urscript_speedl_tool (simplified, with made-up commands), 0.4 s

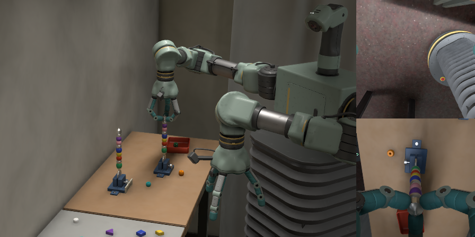R -31 649 1797, 0 100 0, -77 0 64, 13, tips 0 -15 132, 12 7 132, -13 7 131. L 139 642 1202, 0 100 0, -51 0 86, 142, tips 0 82 147, 71 -41 147, -71 -41 147. Base. Camera 844, 1 34 94, 100 -2 0

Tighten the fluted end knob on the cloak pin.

right: speedl(in_tool([-0.001, 0.001, 0.000, 0.00, 0.01, 2.09]), a=5)
right: rq_move(255)
right: set_thumb([0.000, 0.001, 0.000])
right: set_index([0.005, 0.001, 0.002])
right: set_middle([-0.003, 0.002, 0.002])
left: speedl(in_tool([0.000, 0.000, 0.000, 0.00, 0.00, 0.00]), a=5)
left: rq_move(0)
left: set_thumb([0.000, 0.000, 0.000])
left: set_index([0.000, 0.000, 0.000])
left: set_middle([0.000, 0.000, 0.000])
set_base([0.000, 0.000, 0.000])
